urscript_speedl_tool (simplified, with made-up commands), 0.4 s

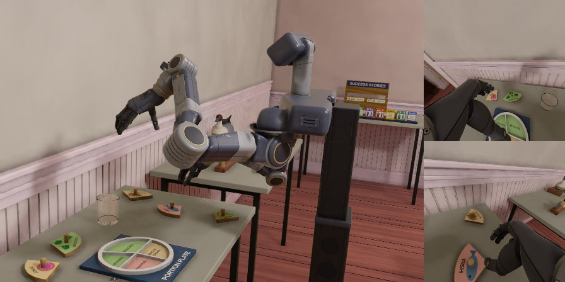R -87 590 1817, -45 88 -16, -35 -1 94, 39, tips 15 20 124, 24 74 125, 6 74 125, -10 40 66, -21 39 60. L -215 281 1387, -11 94 31, 94 0 34, 96, tips 15 12 123, 21 -106 124, 4 -106 125, -13 -107 122, -28 -104 102. Base. Camera 716, 1 22 98, 100 -5 0

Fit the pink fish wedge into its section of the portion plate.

right: speedl(in_tool([0.022, -0.058, 0.138, -0.14, 0.27, 0.24]), a=5)
right: rq_move(151)
right: set_thumb([0.000, 0.000, 0.000])
right: set_index([0.000, 0.000, 0.000])
right: set_middle([0.000, 0.000, 0.000])
right: set_ring([0.000, 0.000, 0.000])
right: set_little([0.000, 0.000, 0.000])
left: speedl(in_tool([-0.001, -0.001, 0.000, 0.00, 0.00, 0.00]), a=5)
left: rq_move(0)
left: set_thumb([0.000, 0.000, 0.000])
left: set_index([0.000, 0.000, 0.000])
left: set_middle([0.000, 0.000, 0.000])
left: set_ring([0.000, 0.000, 0.000])
left: set_little([0.000, 0.000, 0.000])
set_base([0.000, 0.000, 0.000])
